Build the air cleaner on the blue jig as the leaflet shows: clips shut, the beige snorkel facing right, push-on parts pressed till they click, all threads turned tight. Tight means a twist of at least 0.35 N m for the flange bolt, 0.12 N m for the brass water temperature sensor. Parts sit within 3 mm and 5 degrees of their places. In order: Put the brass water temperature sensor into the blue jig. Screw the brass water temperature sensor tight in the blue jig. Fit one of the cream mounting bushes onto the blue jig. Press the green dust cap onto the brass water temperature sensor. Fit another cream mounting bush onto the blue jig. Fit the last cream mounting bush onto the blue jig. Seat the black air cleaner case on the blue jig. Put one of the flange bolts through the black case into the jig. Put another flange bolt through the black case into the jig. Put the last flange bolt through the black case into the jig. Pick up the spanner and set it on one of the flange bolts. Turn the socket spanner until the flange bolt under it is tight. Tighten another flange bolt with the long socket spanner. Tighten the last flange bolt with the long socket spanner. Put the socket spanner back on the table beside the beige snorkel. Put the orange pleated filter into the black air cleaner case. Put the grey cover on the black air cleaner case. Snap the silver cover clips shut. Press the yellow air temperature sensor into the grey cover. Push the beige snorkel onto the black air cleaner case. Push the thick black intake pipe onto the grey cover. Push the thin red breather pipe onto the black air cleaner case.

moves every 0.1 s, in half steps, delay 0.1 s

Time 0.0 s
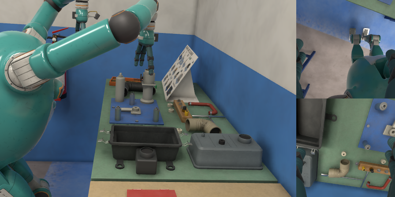C518 R501567555499600500466500594126t500425646i512574647m488574647e484522484 L426557619499600500535500406126t500575645i512426647m488426647e378519672

hold
B504498500
B515493500
B529487500
B542482500
B549479500
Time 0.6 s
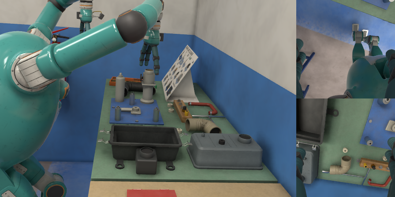C518 R509567555500600500465500594126t500425646i512574647m488574647e491521484 L434556618500600500535500406126t500575645i512426647m488426647e385519671

B550478500
B546479500
B538483500
B525489500
B511495500
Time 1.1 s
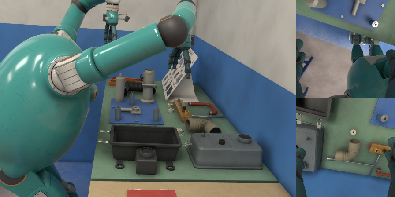C518 R538568553499600500466500594126t500425646i512574647m488574647e518522482 L462557616499600500534500406126t500575645i512426647m488426647e412519670

hold
hold
hold
hold
hold
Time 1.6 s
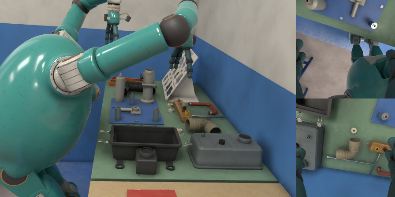C518 R538567553499600500465500594126t500425646i512574647m488574647e521522482 L462556616499600500534500406126t500575645i512426647m488426647e415519669

hold
hold
L542524499500476500500t500492500i500508500m500508500
L586548496500452500500t500488500i500512500m500512500
L603558495500444500500t500489500i500511500m500511500
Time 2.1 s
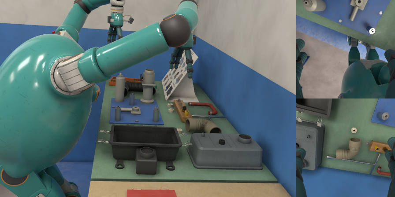C518 R538567553500600500466500594126t500425646i512574647m488574647e521521482 L469560616499600500545500411123t500571646i512431647m488431647e417519669

L603558495500442500500t500491500i500511500m500511500e569492480
L602558494499442499500t500493500i500511500m500511500
L602556494500442497500t500494500i500511500m500511500
L603558495500442497500t500494500i500511500m500511500
L603558495500442497500t500494500i500511500m500511500
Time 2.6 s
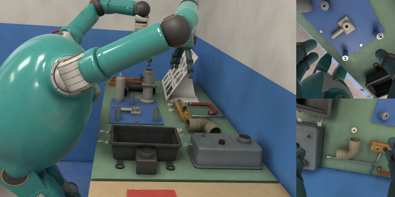C518 R538567553499600500466500594126t500425646i512574647m488574647e521522482 L493574615498600499582501442094t500558646i512447647m488447647e437518663

L600558496501442499500t500493500i500511500m500511500e574510462
L603558495501440499500t500492500i500511500m500511500e576510454
L603558495500442497500t500491500i500512500m500512500
L602558494500442497500t500491500i500512500m500512500
L603558495500442497500t500491500i500511500m500511500
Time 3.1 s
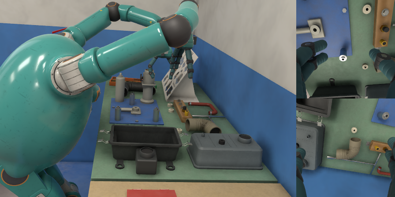C518 R538567553499600500466500594126t500425646i512574647m488574647e521522482 L523592614499600500600501498064t500546646i512465647m488465647e458522653

L603558495500442497500t500491500i500506500m500506500
L600558496499442499500t500489500i500504500m500504500
L597558496499444499500t500488500
L581564496500454497500t500489498i500510498m500510498
L556566495501468499500t500497500i500501500m500501500
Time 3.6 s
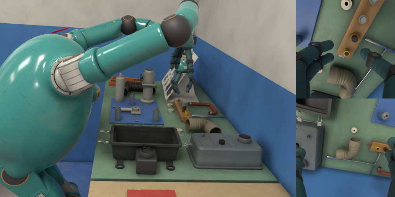C518 R538567553499600500466500594126t500425646i512574647m488574647e521522482 L550608613499600499588501548039t500530646i512474647m488474647e478535636

L530542498501482499500t500499500i500499500m500499500
L511514500
Lt500499500
hold
L499506501
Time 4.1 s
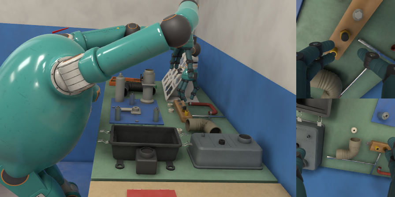C518 R538567553499600500466500594126t500425646i512574647m488574647e521521482 L555615613500600500582500558036t500528646i512475647m488475647e484543629

L496530507
L493556513
L495560509
L497550503
L500538500
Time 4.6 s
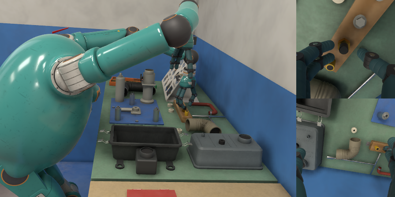C518 R538567553499600500466500594126t500425646i512574647m488574647e521522482 L554625615500600500582500558036t500527646i512474647m488474647e484548631

L500528500
L500514500
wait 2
Lt500495500i500504500m500504500
Lm500505500
Lt500494500i500505500
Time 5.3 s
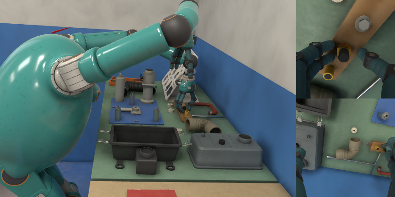C518 R538567553499600500466500594126t500425646i512574647m488574647e521522482 L554630614500600500582500557034t500526646i512475646m488475646e484551631

L500504500t500500499i500505500m500505500
Lt500500499m500505500
Li500504500m500505500
Li500504500m500505500
Li500504500m500505500
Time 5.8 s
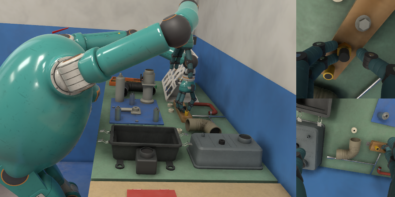C518 R538567553499600500466500594126t500425646i512574647m488574647e521522482 L554630614500600500582500557027t500526646i512480646m488483646e484551631

Li500504500m500505500
Li500504500m500505500
Li500500501m500501500
Lt500494499i500504499m500503499
Lt500488497i500508497m500507497
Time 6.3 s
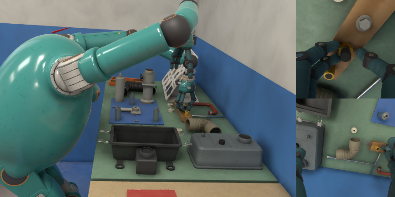C518 R538567553499600500466500594126t500425646i512574647m488574647e521522482 L554630614500600500582500557024t500525645i512482647m488487647e484551631

Lt500485495i500511496m500511495
Lm500509496
Lt500490497i500512497m500510497
hold
hold
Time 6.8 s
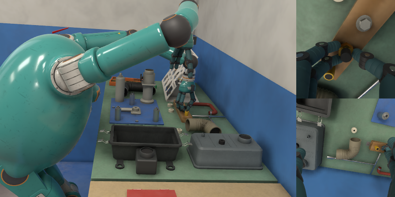C518 R538567553499600500466500594126t500425646i512574647m488574647e521522482 L554630614499600500582500557013t500518644i512484646m488490645e484551631

Lt500490496
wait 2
L486472503501494499500e486468517
L465446502501486499500e473436532
L431448501500472500500
L401472497499460501500
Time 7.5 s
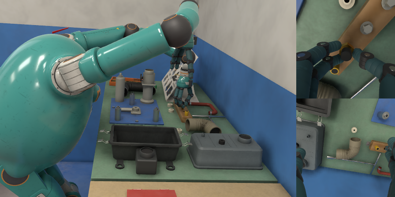C518 R539567553499600500466500594126t500425646i512574647m488574647e521521482 L551625615500600501579500561013t500518644i512485646m488491646e482544635

L387486498499454501500t500491496i500509496m500506497
L390488498500454500500t500489496i500511496m500507497
L390488498500454500500
L388486496499454501500e437450534
L388486496499454501500e437454529
